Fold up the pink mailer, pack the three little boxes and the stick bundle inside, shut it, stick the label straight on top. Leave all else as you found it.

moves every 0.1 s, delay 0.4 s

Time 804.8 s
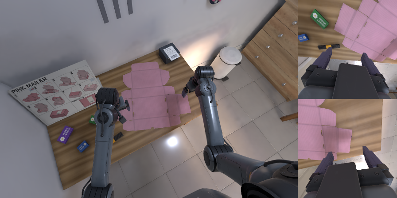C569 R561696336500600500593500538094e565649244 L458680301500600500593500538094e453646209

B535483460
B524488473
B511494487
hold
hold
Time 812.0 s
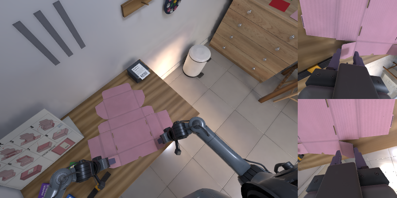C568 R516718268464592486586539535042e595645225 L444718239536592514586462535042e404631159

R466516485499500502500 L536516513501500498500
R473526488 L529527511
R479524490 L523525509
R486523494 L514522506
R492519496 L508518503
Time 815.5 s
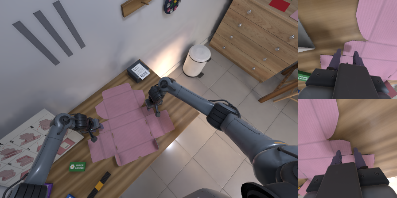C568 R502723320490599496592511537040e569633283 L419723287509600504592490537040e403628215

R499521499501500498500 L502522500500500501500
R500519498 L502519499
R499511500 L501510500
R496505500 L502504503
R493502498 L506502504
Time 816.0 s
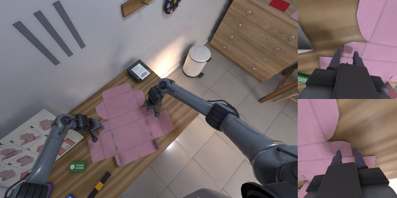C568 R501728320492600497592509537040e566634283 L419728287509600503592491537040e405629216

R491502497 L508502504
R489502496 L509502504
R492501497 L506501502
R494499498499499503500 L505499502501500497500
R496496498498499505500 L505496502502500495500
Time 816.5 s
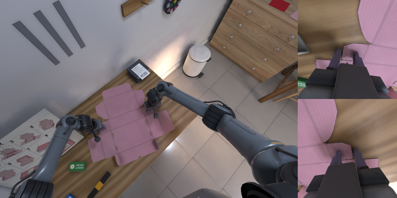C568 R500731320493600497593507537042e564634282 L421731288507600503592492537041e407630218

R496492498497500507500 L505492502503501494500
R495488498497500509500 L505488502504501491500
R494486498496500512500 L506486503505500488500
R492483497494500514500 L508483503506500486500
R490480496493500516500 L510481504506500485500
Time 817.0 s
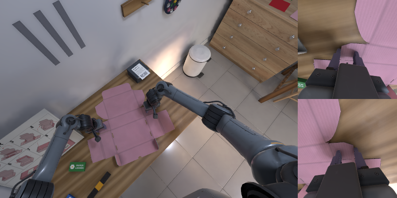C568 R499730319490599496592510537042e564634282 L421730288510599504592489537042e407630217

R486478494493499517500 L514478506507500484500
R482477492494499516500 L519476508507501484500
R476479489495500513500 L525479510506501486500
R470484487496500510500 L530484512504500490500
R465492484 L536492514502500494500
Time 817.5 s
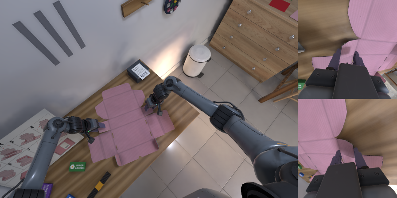C568 R497721319469594488588533535042e572634281 L423721288530594512587467536042e402629212

R463502483 L539502515
R466516485 L536516514
R474526488 L529527511
R479523490 L523524508501500499500
R486523495 L513522505
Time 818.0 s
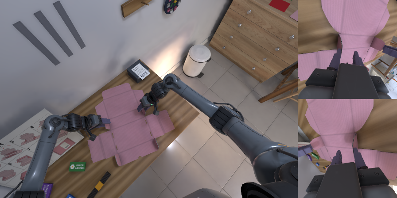C568 R484711313455587482581549532039e572635280 L436711294546587518581451533038e402630210

R492519497 L507518502
R496513498 L504513501
R499507499 L502507501
R501501500 L500501500
R506489502501500499500 L495489498499500502500
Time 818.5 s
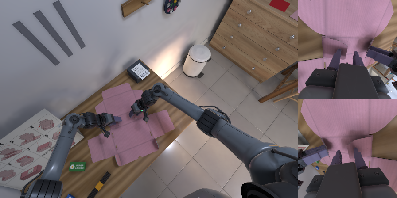C568 R472723308454587481581550532040e558636278 L449723299546587519580450532040e413634218

R512477504502500496500 L488477496498500504500
R519466508503500492500e519495508 L481466493497500508500e478491490
R525461507504500489540 L476461487496500511540
R535468493505500486540 L479468470495500513540
R546481477505500485540e531499499 L483481451494500514540e475492473
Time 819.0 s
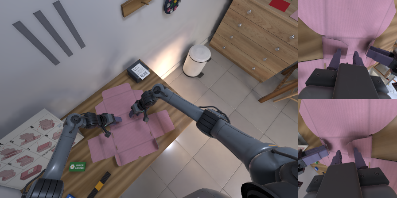C568 R474720309456588483582547533040e561637278 L447720298544588517582453533040e411633217

R555495473505500487540e543491506 L480496441494500513540e472488469
R559506480504500490540e549483511 L472506445495500510536
R559513489502500492540e546484504 L466514452496500507500
R557521493501500493528e540490494 L464521456497501505500
R549533497501500495500 L466532464498501505500
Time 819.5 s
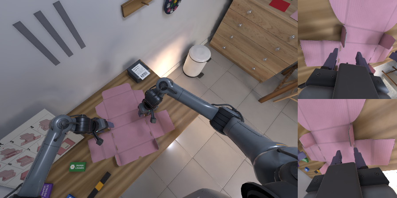C569 R492706304476597491590525536044e572635280 L437706282523597510590475536066e400629208

R539539501501500496500 L471539473498500504500
R523526502 L483526486
R507508502501499499500 L494508497500500501500
hold
hold
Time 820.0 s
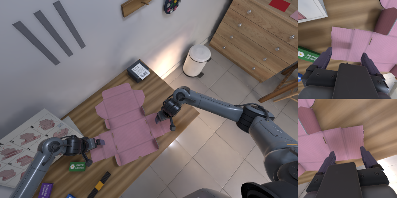C569 R521718300489599495592512537083e595629279 L418719259511599505592488537094e390624190

hold
hold
hold
R498513500501500498500 L501513501499500502500
R497523499502500496500 L502523501498500504500
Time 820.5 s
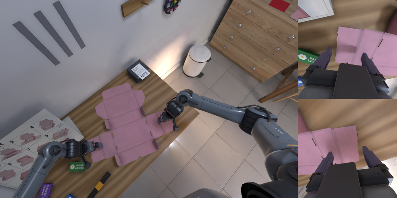C568 R525723301491599496592510537094e598630277 L416723256510599504592489537094e390625187

R498520498 L502520500
R499511500 L500511501500500502500
R497505499 L503505501
R494502498 L507502503
R491502496 L510502504
R490501496 L509501504
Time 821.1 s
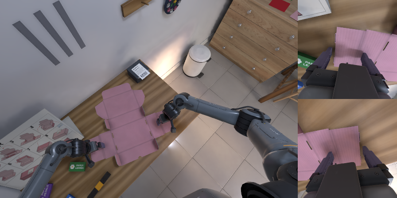C568 R524730300494600498592506538094e593632277 L416730257506600502593494537094e394628190

R491500496499500502500 L507500503501500497500
R495498498499500503500 L504498501
R495495498498500505500 L504495501502500495500
R496491498498500506500 L504491502503500494500
R495488498498500506500 L505488502503500494500
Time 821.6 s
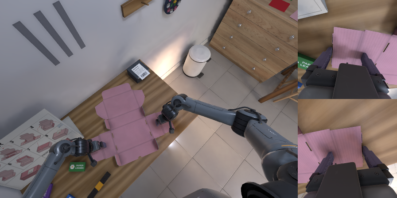C568 R522731300496600498593504537094e591633276 L418731258504600501593496537094e395629191

R494486498498500506500 L506486502502500494500
R492483497497500507500 L508483503503500493500
R489480495497500508500 L510480504503500492500
R486477494496500509500 L514478506504501491500
R482476492496499510500 L518477507504501490500
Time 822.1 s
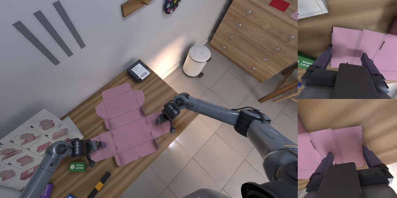C568 R522727300491600496592510537094e594632276 L418727258509599504592490537094e393627189

R476476490495499513500 L524477510505500487500
R471479488494500515500 L529480511506500485500
R467487486494500516500 L534487513507500484500
R465496485494500515500 L536496514507501485500
R466508486495500513500e491510494 L535508514506501487500
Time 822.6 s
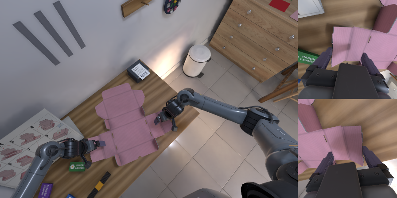C568 R517715298478597491590524536094e600629276 L423715259522597509590476536094e389624185

R471519488496500511500 L532519512504500490500e514514506
R478525490 L526526509503500493500
R482523492 L518523507
R489520495 L509520503
R496514497 L504514501
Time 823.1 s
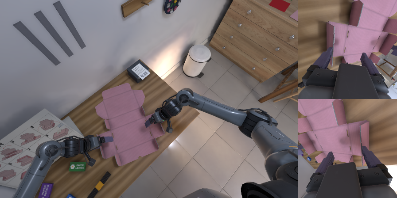C568 R501711291458589483583546533094e596633274 L438711266542589517582454534094e394628186

R499508499 L502508500
R501503499 L500503500
R505494501501500497500 L495495498498500503500
R512488504503500492500 L488488495497500508500
R521488509505500488500 L479488491495500512500
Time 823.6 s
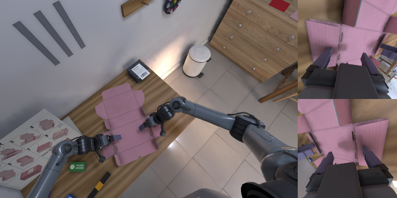C568 R494721289454587482581550532093e591636272 L446721269546587519580450532094e398632189

R527494511506500485500 L473494489494500515500
R525510510505500486500 L475510490494500514500
R519525508504500488500 L481524492495500512500
R509526503504500491500 L492526496496500509500
R500519500503499493500 L500520500498500507500
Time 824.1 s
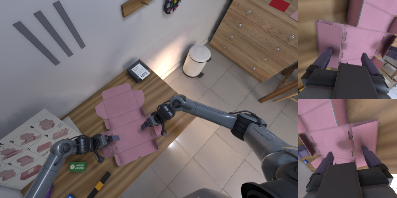C568 R499718290463592486585539534094e592635274 L441718267537592515585460534094e396630189

R497513500502500495500 L503513502499500505500
R496509499501500497500 L503509502499500503500
R495505498501500498500 L504505502499500502500
R494503497501500499500 L507504502499500501500
R493501497 L507501502500500500500
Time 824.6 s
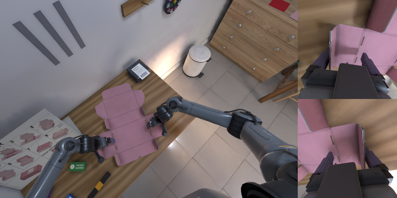C568 R507727294483598493591518537094e587635275 L433728263517598507591482537094e398631193

R495498497 L507498502
R496493498 L505492501501500497500
R495487498499500504500 L505487502502500496500
R493481497498500505500 L506482503502500495500
R491478496497500506500 L509478504502500494500
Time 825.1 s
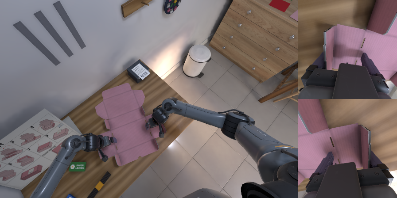C568 R506730293489599496592512537094e583637275 L434730264511599504592488537094e401633196

R487475495497500507500 L513475506503501493500
R483474493497500507500 L517474507504500492500
R479476491497500508500e500499503 L522476509504500492500
R476480490497500509500 L524480509503500492500e499499503
R478486491497499507500 L523486509503500493500
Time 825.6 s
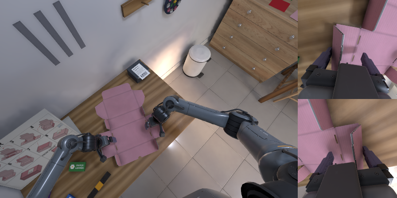C568 R504721292483598493591518536094e586635275 L436721265516598507591482537094e398631193

R483493493498499505500 L516494506502501494500
R499503499 L501503500501501496500
R517509505500500501500 L485509492501500499500
R531502500502500496500 L478503483499500504500
R536489487503500492500e521492501 L479492474497500508500
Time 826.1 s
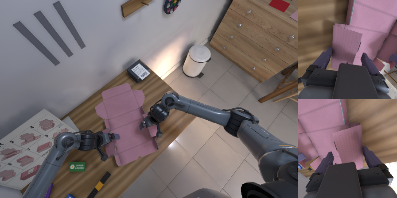C568 R496711289475596490590527536094e585635277 L444710268525596510589473537094e397630194

R534485464503499492500e523488504 L495487463497500508500
R528487445503499494500e521487506 L512488453498500505500
R518492447502494494500e504491510 L520491451498501504500
R505495461503487494500e482495517 L518494459498502504500
R490497472504474493500e457494528 L512496473499508505500e498498495
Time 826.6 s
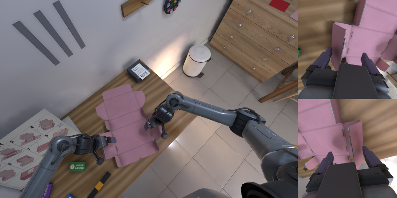C568 R506709287481598492591521536094e591633276 L437710262520598508590479537094e393628190

R481499476505463493500e438489536 L510498481499516505500e495495510
R477500483505460495500e435480536 L509499486499525506500e492492523
R476500491504460498500e445475530 L509500488499531506500e492491531
R473501504502460504500e470478521 L510500491499534505500e492489536
R469502513501459510500e495482515 L509500494499535505500e494489536
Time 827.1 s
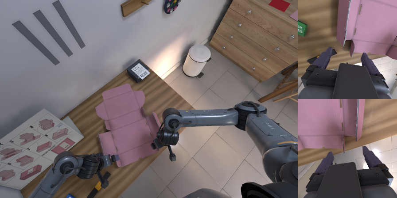C568 R513705263493600497582507556094e588628284 L445705239511599504594488532094e391625179

R467503521500459513500 L507500498500532503500e497489532
R465504525500461515500 L506501501500528501500e499493522
R461505526499467515500 L504502503499527501500e501499514
R461506525499474512500 L504504505499527501500e503501511
R458511520500483508500 L503507508500527500500e503500510
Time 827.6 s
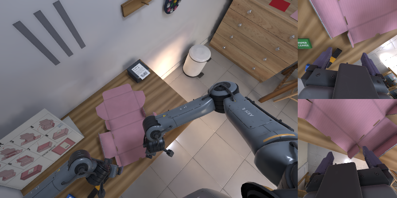C568 R498706261491600500520502598094e566618299 L450705233501600500597499475094e387620196

R455518512500493504500 L501508511500528500500
R451528504 L499509513500529500500
R450536500 L500509515500529499500
R465527498500500501500 L500507511500520499500
R486510499
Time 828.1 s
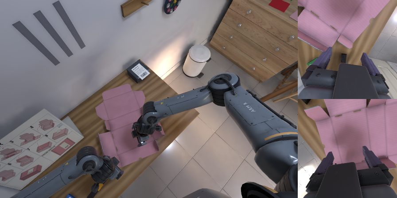C568 R478710274473596489464500593094e562612302 L452707236499600500571501429094e388618204

R500502501 L502500501500501500500
hold
L499500500
hold
hold
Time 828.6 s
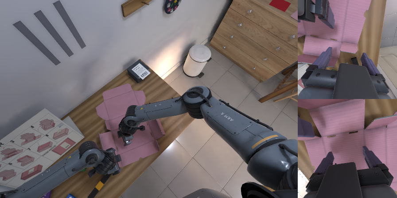C568 R458723274472595488462500592094e542619293 L452711241500600500537500407094e389618209

R501500500
R501500500
R501501500
hold
hold
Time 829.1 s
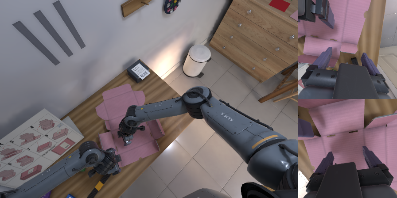C568 R458723275471595489462500593094e542619293 L452711241500600500537500407094e389618209

hold
R501508497500501500500 L501506497
R502516493 L501514494
R502516493 L500525494500501500500
R500511498 L499530499
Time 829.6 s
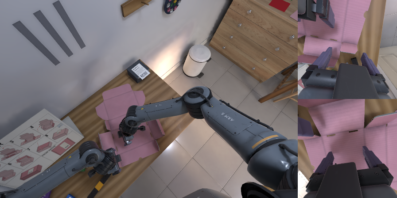C568 R458723275471595489462500593094e543619293 L452711241500600500538500407094e389618209

R500507501 L498520506
R500504501 L498506509
R500504501 L497499509
L496496508
L496492508
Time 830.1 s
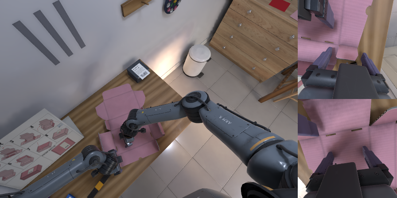C568 R459729273471595489463500593094e542622290 L452722240500600500537500407094e391621207

L496488511
L494485516
L493485520e498492513
Re497499500 L492486524
L491489527
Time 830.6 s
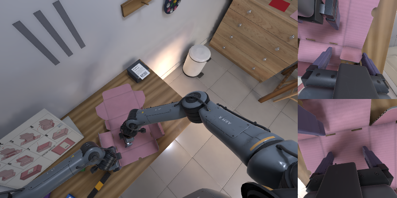C568 R459729273471595489463500593094e541622290 L451720244500600500537499407094e391621208

L490494530
R502502499 L490498530
R506488500 L491502525
R513471502500500499460 L493503518
R522458504502500496460 L497501512
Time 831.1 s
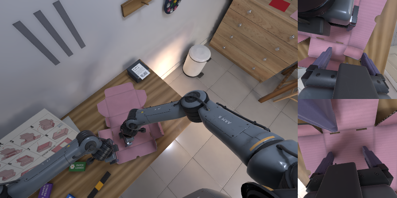C568 R459729273471595489464500593094e541622290 L447712256501600498537498407094e391616216

R531455501505500492460e517478522
R538466488506500487500e504483513
R541482477507500483500e489494501
R534497471506500485462e483504493
R526510472505500489462
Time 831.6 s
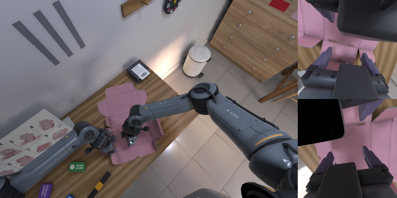C568 R468713274477597492464499593094e550615299 L444713265500600500537500407094e392616219

R518524483503500493500
R509532495501500497460
R503522501500500499460
R501507501500500500468
R500501500
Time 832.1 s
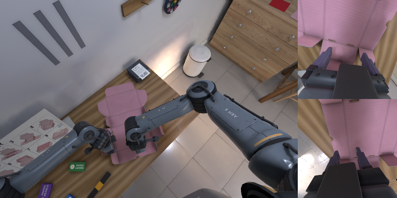C568 R485714261499600502464498593047e545617296 L444713264500600500537500407094e392616219

hold
hold
L499499501
L497491507
L492484518
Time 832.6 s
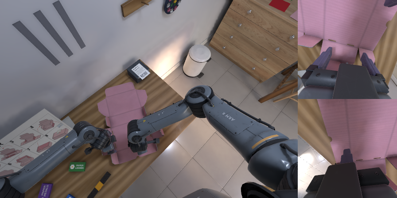C568 R485720261499600502464498593000e545619294 L444713264500600500537500407094e392616219

L483488541
L474497558
L477504554
L484510538
L492527519
L496540507
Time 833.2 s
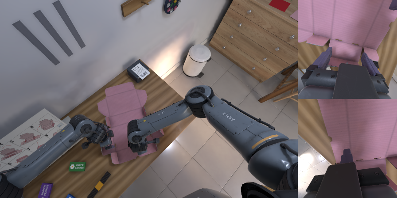C568 R485720261499600502464498593000e545619294 L438709277500600500537500407094e394612227

L499529501
L501513496
hold
hold
hold
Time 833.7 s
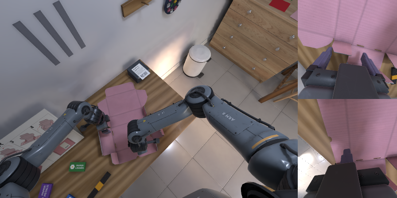C568 R485720262499600502464498593000e545619294 L432719292500600500537500407094e402615234

hold
L501500499
L501501499
L501501499
hold
